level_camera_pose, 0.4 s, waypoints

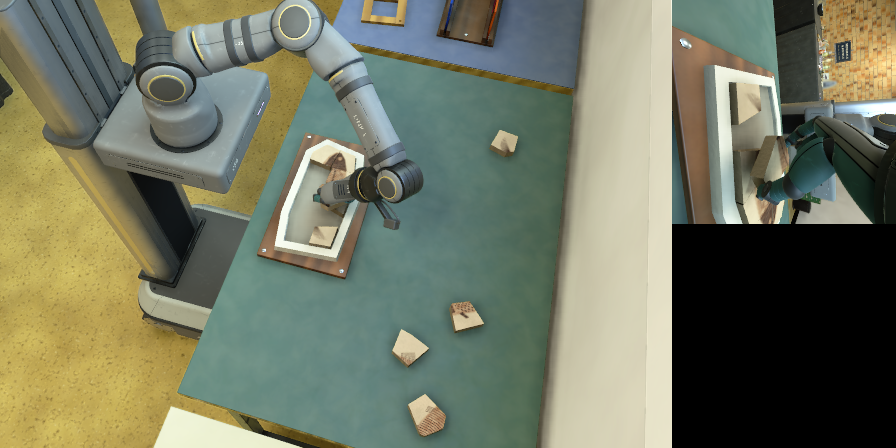R -6 953 604, -6 85 53, -99 0 -10, 38, tips 12 4 104, 13 70 105, 5 38 53. Base. Camera 1025, 0 87 49, 100 0 0
R499738401494585553401500490038t500500500i500500500m500500500 B500500500

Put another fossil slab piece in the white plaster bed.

R494740394516585550405500531023t501521498i501481498
